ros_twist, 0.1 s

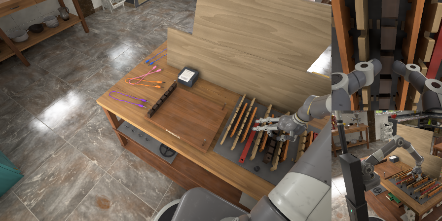R 667 -142 60, 1 6 -100, 7 100 6, 16, tips 0 -21 175, 30 117 163, 0 18 177, -30 116 164. Base. Camera 5 192 871, 52 29 -81, 48 -88 0

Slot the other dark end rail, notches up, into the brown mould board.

twist: {linear: {x: -0.001, y: 0.001, z: 0.115}, angular: {x: 0.00, y: 0.00, z: 0.00}}
gripper: {position: 0.001}
thumb: {thumb_x: 0.000, thumb_y: 0.000, thumb_z: 0.000}
index: {index_x: 0.000, index_y: -0.018, index_z: 0.014}
middle: {middle_x: 0.000, middle_y: 0.000, middle_z: 0.000}
ring: {ring_x: 0.000, ring_y: -0.025, ring_z: 0.007}
cmd_vel: {linear: {x: 0.000, y: 0.000}, angular: {z: 0.00}}
